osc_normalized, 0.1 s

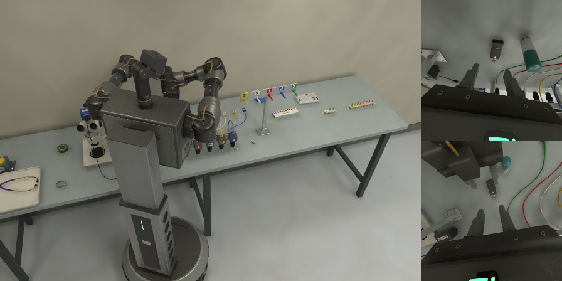R 430 53 979, 18 15 -97, 40 -91 -6, 32. L 491 96 900, -41 -19 -89, 38 -92 2, 55. Base. Camera -1062 -641 2349, 69 21 -69, 29 -96 -1

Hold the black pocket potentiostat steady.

[0.006, 0.017, -0.130, -0.009, -0.021, 0.026, 0.42, 0.002, 0.006, -0.058, 0.005, 0.013, 0.039, 0.00, 0.000, 0.000, 0.000]
